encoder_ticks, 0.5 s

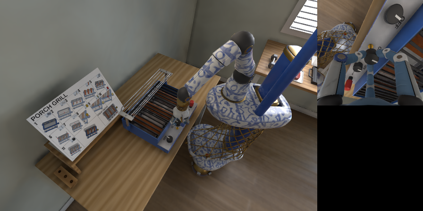R joints -42 31 -14 113 11 38 51, 425 213 148, 0 -1 -100, 87 -49 0, 29, tips 0 -18 144, 20 13 145, -22 13 145. Torso joints 581. Base. Camera 558 800 1020, -1 -63 -77, -100 -2 3
1571,2396,1889,3331,2168,2485,2629,29,0,-18,144,20,13,145,-22,13,145,581,0,0,2048

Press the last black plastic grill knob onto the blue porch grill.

1574,2410,1895,3325,2180,2472,2633,32,0,17,119,-25,-13,102,23,-14,101,581,0,0,2048
